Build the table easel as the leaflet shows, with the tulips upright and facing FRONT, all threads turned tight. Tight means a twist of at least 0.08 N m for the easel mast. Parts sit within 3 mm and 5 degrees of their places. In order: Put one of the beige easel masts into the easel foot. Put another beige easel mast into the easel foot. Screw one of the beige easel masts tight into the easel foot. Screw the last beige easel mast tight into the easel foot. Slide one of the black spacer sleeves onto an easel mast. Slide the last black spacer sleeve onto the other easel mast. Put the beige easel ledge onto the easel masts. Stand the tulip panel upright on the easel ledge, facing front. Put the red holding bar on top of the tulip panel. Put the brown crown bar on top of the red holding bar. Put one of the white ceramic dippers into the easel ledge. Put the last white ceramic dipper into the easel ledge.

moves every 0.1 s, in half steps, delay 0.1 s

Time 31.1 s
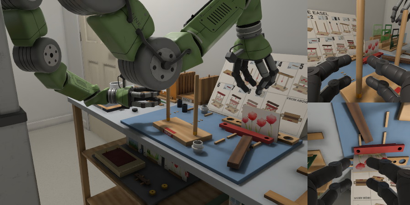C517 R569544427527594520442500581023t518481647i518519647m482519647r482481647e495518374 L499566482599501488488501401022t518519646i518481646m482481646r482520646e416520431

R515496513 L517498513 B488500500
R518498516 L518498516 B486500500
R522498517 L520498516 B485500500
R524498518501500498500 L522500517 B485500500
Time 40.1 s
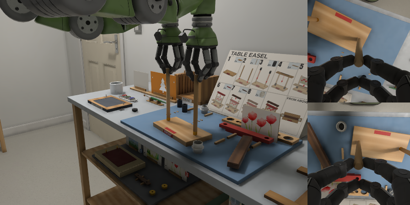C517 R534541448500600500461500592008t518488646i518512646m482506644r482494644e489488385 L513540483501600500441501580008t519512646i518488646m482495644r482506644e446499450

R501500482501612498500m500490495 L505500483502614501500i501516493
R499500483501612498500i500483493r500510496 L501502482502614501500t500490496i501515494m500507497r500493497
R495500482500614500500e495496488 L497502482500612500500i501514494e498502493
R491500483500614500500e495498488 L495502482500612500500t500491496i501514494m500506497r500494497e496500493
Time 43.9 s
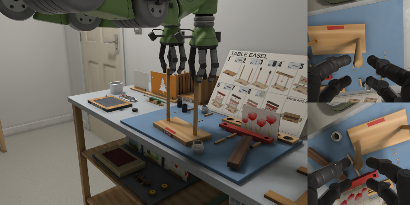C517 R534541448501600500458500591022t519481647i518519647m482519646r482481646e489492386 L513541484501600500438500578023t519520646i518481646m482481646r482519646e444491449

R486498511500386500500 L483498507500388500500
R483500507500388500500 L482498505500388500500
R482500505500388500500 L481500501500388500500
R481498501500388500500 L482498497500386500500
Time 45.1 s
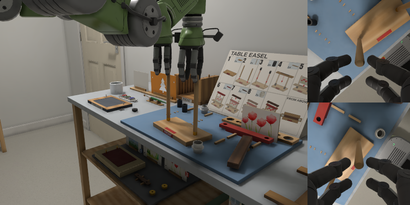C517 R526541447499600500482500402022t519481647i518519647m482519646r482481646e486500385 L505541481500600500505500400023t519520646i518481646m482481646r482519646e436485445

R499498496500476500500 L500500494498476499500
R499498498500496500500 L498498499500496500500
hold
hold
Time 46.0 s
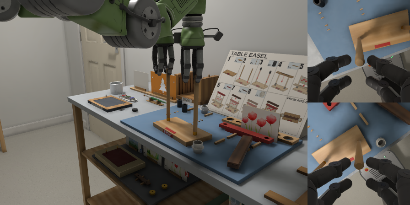C517 R526540446499600500501500400022t519481647i518519647m482519646r482481646e486500384 L505541480500600500524500403023t519520646i518481646m482481646r482519646e436485445

hold
Rt500505500i500495500m500496500r500505500 Lt500495500i500504500m500504500r500495500
Lt500491500r500491500
Rt500505500i500495500m500496500 Lt500496500i500504500r500496500
Rt500505500i500495500m500495500r500505500 Lt500496500i500505500m500504500r500496500
Ri500495500r500504500 Lt500501500m500504500r500497500
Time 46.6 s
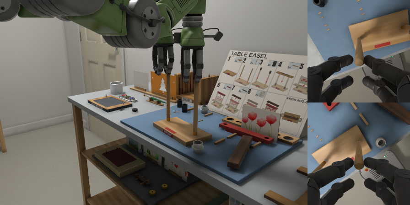C517 R526540446499600500501500400012t519487647i518515647m482515646r482486646e486500384 L505541480500600500524500403013t519514646i518485646m482485646r482513646e436485445

Rt500501500i500498500m500499500r500501500 Li500504500m500504500
Rt500505497i500491496m500494497r500506497 Lt500497499i500504499m500503499r500496499
Rt500510495i500485493m500488494r500512494 L498500499t500491497i500511495m500509496r500490496
Rt500511495i500483492m500487494r500513494 Lt500486494i500518491m500516492r500484492
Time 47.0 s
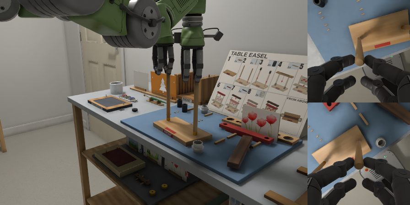C517 R526540446499600500501500400010t519488646i518513647m482510645r482490645e486500384 L505541480500600500524500403011t519514647i518487647m482489646r482510646e436485445

Rt500511495i500483492m500489495r500511495 Lt500486494i500518491
R499498504500526500500t500512494i500482491r500510495 L497498503500524500500t500486494i500519491m500512494r500488494
R501500511500570500500t500512495 L497498510500570500500
R502500513500600500500m500490496e505488510 L500500515500602500500e505504506
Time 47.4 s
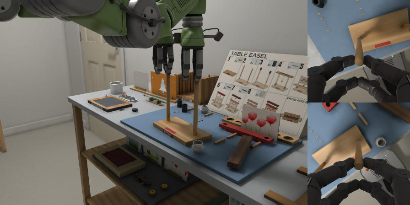C517 R526541447499600500478500403008t518488646i518513646m482506643r482495643e486499385 L505541481500600500501500400008t519512646i518488646m482494643r482505643e437486446

R506500514501610498500t500512495i500481491m500490495r500510495 L504500516500612500500
R509500511501612498500 L506500514500612500500
R512500510500614500500 L509500511500612500500
R515500506502614501500 L512500508500614500500i500518492
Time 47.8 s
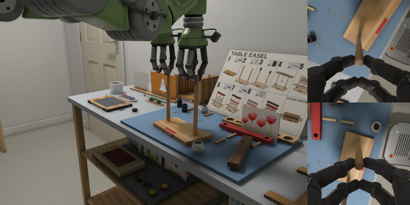C517 R528541450500600500419500442008t518489646i518513646m482506643r482495643e488495387 L506541484500600500434500425008t519512646i518488646m482494643r482505643e439488448

R514500502502612501500 L513500504500614500500
R515500498500612500500 L515500500500614500500
R514500496500612500500 L515502498500614500500
R515500492500612500500 L514502494500612500500
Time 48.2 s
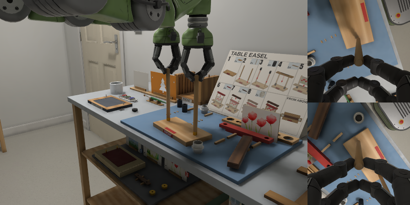C517 R532541451500600500405500532008t518488646i518513646m482506643r482495643e489490387 L510541486500600500400500510008t519512646i518488646m482494643r482505643e443490449

R512500489502614501500 L514500489500612500500t500488495i500518492m500511495r500490495
R510500486501614498500 L512500487500614500500
R506500485501612498500 L509502484500614500500
R503500484500612500500 L505502483500614500500
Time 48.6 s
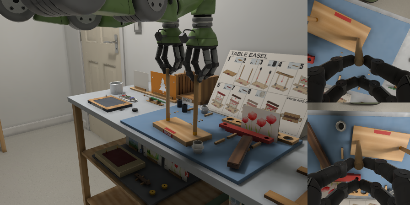C517 R534541448501600500452500588008t518488646i518513646m482506643r482495643e489486385 L513541484500600500433500574008t519512646i518488646m482494643r482505643e445493449

R501500482500612500500i500482492 L501502482500614500500
R497500482500614500500 L497502480500612500500t500489495i500517492m500510495
R493500483500614500500 L495502482500612500500i500517493m500510496
R490500485500612500500 L491502483500614500500
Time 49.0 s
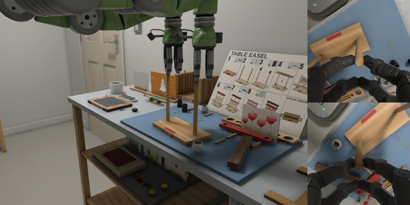C517 R534541444500600500543500590008t518488646i518513646m482506643r482495643e488482382 L514541480500600500520500598008t518512646i518488646m482494643r482505643e446496448

R488500486501612498500 L488502484500614500500
R484500489501614498500 L483502487500614500500
R481500492500614500500 L480502490500612500500
R480500496500612500500e496492499 L481502494500612500500e489510495
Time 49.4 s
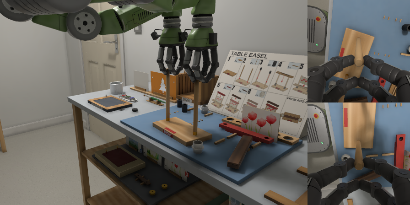C517 R532541442501600500593499538008t518488646i518513646m482506643r482495643e486478380 L512541477501600500581500558008t518512646i518488646m482494644r482505643e444501447

R482500499500612500500e496502499 L480502496500612500500e487504496
R485500500500588500500 L484502499500588500500
R492500500500544500500 L489502501500544500500
hold
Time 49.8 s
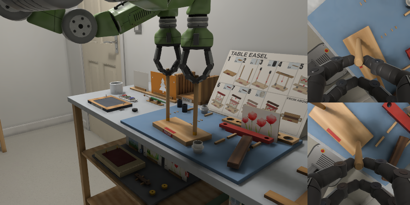C517 R528541442500600500595500469008t518488646i518513646m482506643r482495643e484478379 L509541476500600500600499492008t518512646i518488646m482494644r482505643e442502446

hold
Rt500509496i500486495m500493497r500507497 Lt500492497i500513495m500507497r500493497
Rt500503499i500495499m500498499r500503499 Lt500497499i500505499m500503499r500498499
Rt500499500i500501500m500501500r500499500 Lt500501500i500499500m500499500r500501500
Rt500499500i500501500m500501500r500499500 Lt500501500i500499500r500501500
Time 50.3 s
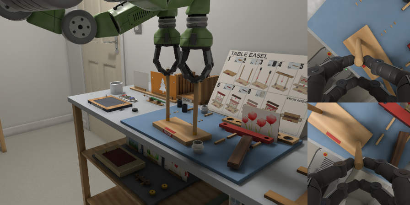C517 R529541442500600500595500468010t518487646i518513647m482507644r482494644e484478379 L509541476501600500600499490010t518513646i518487647m482493644r482506644e442502446

Rt500499500i500502500m500501500r500498500 Lt500502500i500498500m500498500r500501500
Rt500498500i500502500m500502500r500498500 Lt500502500i500498500m500498500r500502500
Rt500496500i500505500m500505501r500494501 Lt500505500i500495500m500493501r500507501
Rt500495500i500504500m500508502r500492502 Lt500504500m500492501r500509501
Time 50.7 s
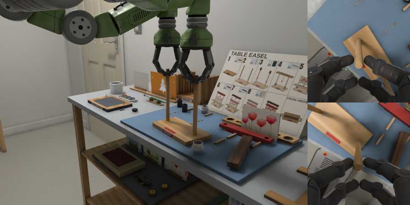C517 R529541442500600499595500468016t518484647i518516646m482509644r482491644e484478379 L509541476500600499600500491016t518516646i518484647m482490644r482509644e442502446

Rm500508502r500491502 Lm500492502r500509502
Rm500507502r500493502 Lt500501500m500494501r500506501
R501498498500492500500i500501500e503510503 L499498498500492500500m500496501r500504501
R507498498500454500500e505522504 L504498499500454500500
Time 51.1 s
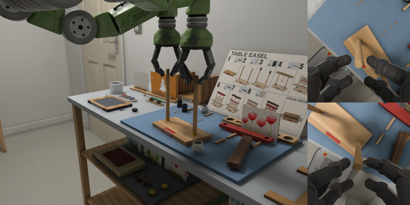C517 R529541442500600499595500470022t518480647i518519647m482518646r482482646e484479379 L509541476500600500600500493022t518519646i518481647m482482646r482518646e442502446

R511498499500412500500 L512500502500412500500r500502501
R515498500500392500500m500501500r500499500 L516498503500392500500
R514500502500388500500 L515498506500388500500
R513500506500386500500 L512498510500388500500
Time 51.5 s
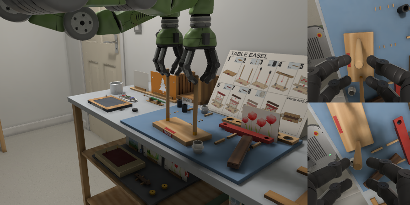C517 R532541442500600500591500541023t518480647i518519647m482519646r482481646e486483380 L512541477500600500579500562022t518519646i518481647m482481646r482519647e444497447

R512498510500386500500 L507498512500386500500
R509498513500388500500 L504498514500386500500
R504498514500388500500 L502498515500388500500
R502498515501386498500 L497498516502388501500
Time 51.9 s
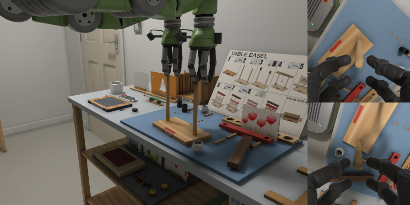C517 R534541445500600500530500595023t518480647i518519647m482519646r482481646e488486383 L514541481500600500506500600022t518519646i518481647m482481646r482519647e445492448

R499498516501386498500 L495498515502388501500
R494498515500388500500e505506510 L492498514501388498500e498488506
R492498514500388500500 L488498513501388498500e494490505
R488500513500388500500 L485500510500386500500e493486504
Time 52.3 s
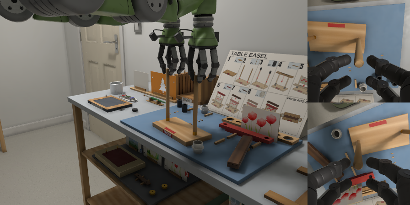C517 R534541449500600500448500586023t518480647i518519647m482519646r482481646e489488386 L512541484500600500430500571022t518519646i518481647m482481646r482519647e444489449

R486498511500388500500 L483498507500386500500e493484502
R483498507500386500500 L482498503500388500500
R482498505500386500500 L481498501500388500500
R481498501500388500500 L482498497500388500500
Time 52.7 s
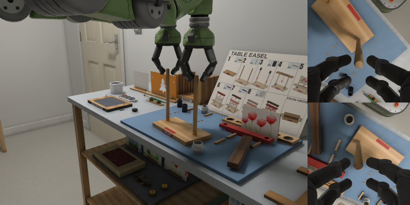C517 R530541451500600500400500508023t518480647i518519647m482519646r482481646e489492387 L509541485499600500401500485022t518519646i518481647m482481646r482519647e441485449

R482498497500388500500 L483498493500388500500
R481498492500386500500 L484498489500386500500
R482500490500388500500e496508499 L485498487500386500500e488500492
R485500487500388500500e497500497 L488498486500388500500e490510493
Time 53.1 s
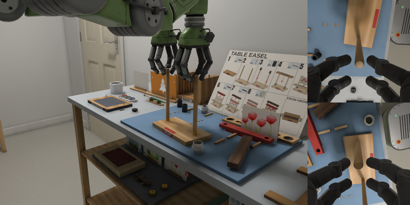C517 R527541450500600500421500439023t518480647i518519647m482519646r482481646e487495386 L506541484500600500437500422022t518519646i518481647m482481646r482519647e438483447

R488498484500388500500e497496495 L491500483500388500500e493512494
R493498483500386500500e497496495 L495498482500386500500e496508493
R493500483500394500500e499498496 L497498482500394500500e498512493
R495498488502434501500e497498495 L499498489500434500500e501510498
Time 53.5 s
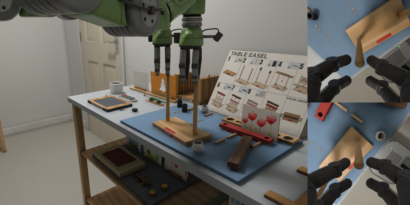C517 R525541447499600499491499400023t518480647i518519647m482519646r482481646e485495384 L505541480500600500514500401022t518519646i518481647m482481646r482519647e436485445

R497498495502476501500 L499500496500476500500
hold
hold
Rt500503500i500497500m500498500r500502500 Lt500498500i500503500m500502500r500497500
R499500498t500505500i500495500m500496500r500504500 Lt500495500i500505500m500504500r500494500
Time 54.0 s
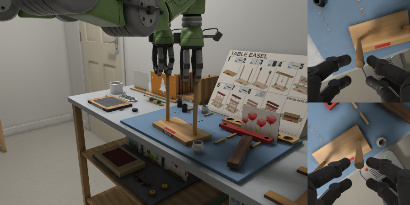C517 R525541447499600500501500400022t518481647i518519647m482519646r482481646e485495383 L505541480500600500524500403021t518519646i518481647m482481646r482519647e436486445

Rt500505500r500504500 Li500505500
Rt500505500i500495500m500496500r500504500 Lt500495500i500505500m500504500r500494500
Rt500505500i500495500m500496500r500504500 Lt501500500i500505500m500504501r500495500
Rm500496500r500504500 Lt500501500m500504501
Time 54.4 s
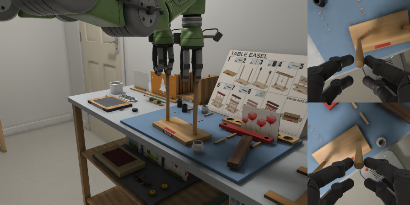C517 R525541447499600500501500400012t518487647i518514647m482514646r482486646e485495383 L505541480500600500524500403012t518514647i518486647m482486646r482512647e436486445

Rt500501499i500498499m500499500r500501500 Lt500498499i500502499m500501499r500498499
Rt500506497i500490496m500493497r500507497 Lt500492497i500509496m500507496r500492496
Rt500510495i500484492m500488494r500513494 Lt500487495i500515493m500513493r500485493
Rt500512495i500481492m500486493r500515493 Lt500485494i500519491m500516492r500483491
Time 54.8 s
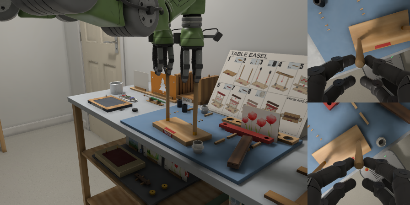C517 R525541447499600500501500400009t518488646i518513647m482508644r482493644e485495383 L505541480500600500524500403009t519514646i518488646m482492644r482505644e436486445

R498498499501508498500t500513494i500481491m500489494 L498498499500508500500m500512494r500487493
R500498506501546498500i500480491m500489495r500511495 L498498506500546500500i500519491m500512495r500488494
R502498513500588500500t500513494 L498500512500588500500
R504500514500608500500 L502500515500608500500
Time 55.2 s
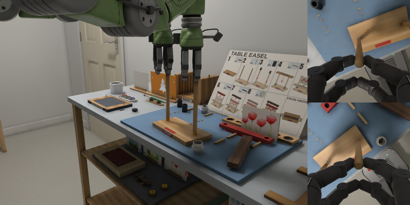C517 R526541448500600500468500405008t518488646i518513646m482506643r482495643e485493384 L505541481500600500491500400008t519513646i518488646m482493644r482504643e437487446

R509500513500612500500 L504500516500612500500t500487495
R512500510500614500500 L507502512500614500500
R512500508501614498500 L509500511500614500500t500488495i500518492m500511495r500489495
R513500504501614498500 L512500508500614500500i500517493m500510496r500490495
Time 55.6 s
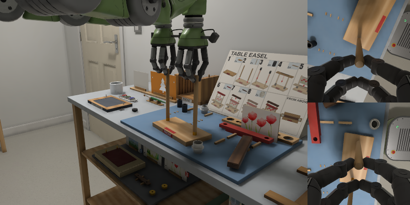C517 R528541451500600500408500461008t518488646i518512646m482506643r482495643e487488386 L507541485499600500420499440008t519513646i518488646m482493644r482504644e440490448

R515500500502612501500 L513500506500612500500i500516493
R514500496502612501500 L515500500500612500500t499489495m500509496
R514500494500612500500t500513495i500482492m500490496r500510496 L515500498501612498500r500491495
R513500491500614500500 L514500494501614498500i500515494r500491496
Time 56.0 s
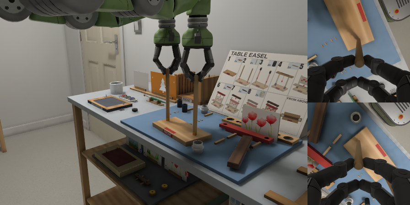C517 R532541451500600500409500542008t518488646i518512646m482506643r482495643e488483386 L510541485500600500402500520008t518513646i518488646m482493644r482504644e443492450

R510500488501614498500 L513500491502614501500
R506500485501612498500 L512500489502612501500
R505500485500612500500t500512495i500484493m500492496r500508496 L510500486500612500500
R501500484502612501500t500511495r500507496 L505500485500612500500
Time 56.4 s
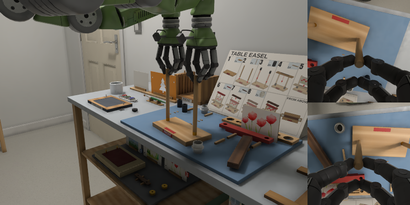C517 R534541448501600500461501592008t518488646i518512646m482506644r482495644e489480385 L513541483500600501441499581008t518512646i518488646m482493644r482504644e446495449

R497500482502614501500i500485494m500493497 L503500484500614500500t500490496
R493500483500614500500m500494497r500506497 L499500483500614500500
R490500485500612500500 L495500482500612500500m500508496
R487500488500612500500m500493497r500507497e497490495 L493500483500612500500r500491496e499530496
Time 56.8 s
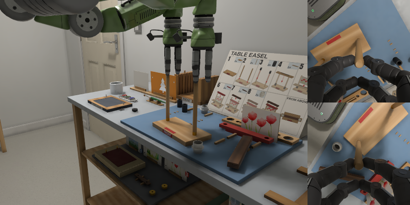C517 R534541444501600500552500585008t518488646i518513646m482506644r482494644e487476382 L513541479500600501531499595008t518513646i518488646m482493644r482504644e446498448

R484500489500614500500e499500498 L490500485498614499500e495522494
R483500493501614498500 L487500488498612499500
R481500494501612498500e490564491 L484500491500612500500e486500492
R480500498500612500500 L481500494500614500500e483494493
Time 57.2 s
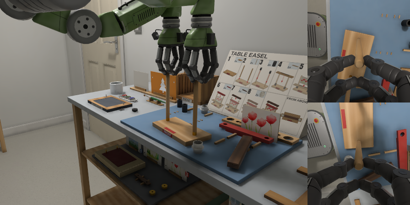C517 R531541442501600499596500528008t518488646i518513646m482506644r482494644e485481380 L512541477500600500587500550008t518513646i518488646m482493644r482504644e444502447

R481500501500606500500 L482500497500606500500
R489502503500566500500t501511496i499484493 L490500499500566500500
R496500501500524500500 L494500498500524500500
Re501548502
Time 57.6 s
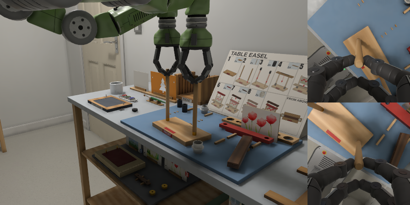C517 R528541442500600499595500468008t518488646i518513646m482506644r482494644e484480379 L509541476500600500600500491008t518513646i518488646m482493644r482504644e442502446

hold
Rt500508497i499488496m500495498r500505498 Lt500493497i500511495m500505497r500494497
Rt500503499i500496499m500498499r500502499 Lt500498499i500504498m500502499r500498499
Rt500499500i500501500m500501500r500499500 Lt500501500i500499500m500499500r500501500
Rt500499500i500501500m500501500r500499500 Lt500501500i500499500m500499500
